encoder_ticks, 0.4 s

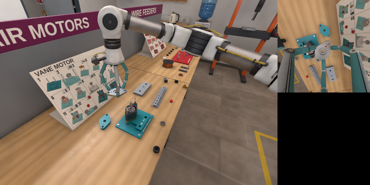R joints 98 36 -79 60 -94 103 -101, 674 -233 1014, 0 0 -100, 58 -82 0, 57, tips 0 -38 199, 30 16 199, -30 16 199. Torso joints 311. Base. Camera 432 197 1377, 24 -76 -61, -95 -32 4
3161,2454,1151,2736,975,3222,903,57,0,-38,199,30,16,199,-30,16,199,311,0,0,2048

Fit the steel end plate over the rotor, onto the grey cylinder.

3161,2451,1150,2728,975,3223,899,42,0,-25,197,24,7,198,-23,7,197,311,-27,5,1996
